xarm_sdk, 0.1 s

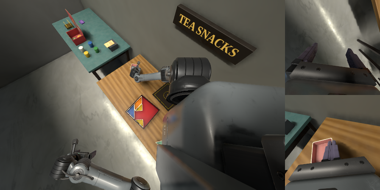R 299 -714 896, -2 -82 -58, -99 11 -12, 1. L 514 113 1049, 7 -6 -100, -100 -6 -6, 94. Base. Head -83 69. Camera 166 -56 1762, 4 -36 -93, -99 -12 0
right.set_servo_cartesian([299.0, -713.6, 896.2, -168.2, -53.8, -105.8])
right.set_gripper_position(13)
left.set_servo_cartesian([513.9, 113.4, 1049.3, -176.3, -3.8, -87.1])
left.set_gripper_position(850)
base.move(0.0, 0.0, 0.0)
head.move(-83.3, 68.8)

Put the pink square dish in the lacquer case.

right.set_servo_cartesian([299.0, -714.2, 909.7, -168.2, -53.9, -105.9])
right.set_gripper_position(4)
left.set_servo_cartesian([514.1, 113.5, 1049.4, -176.3, -3.8, -87.1])
base.move(-0.2, 0.1, 0.0)
